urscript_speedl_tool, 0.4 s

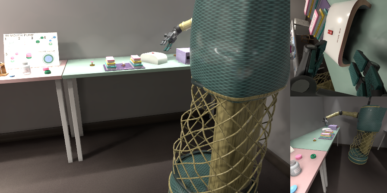R 173 307 2044, -56 61 -56, 46 79 40, 62. Base. Camera 1233, 0 36 93, 100 1 0

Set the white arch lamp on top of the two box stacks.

speedl(in_tool([0.071, 0.023, 0.068, 0.26, -0.07, -0.11]), a=5)
rq_move(115)
set_base([0.000, 0.000, 0.000])
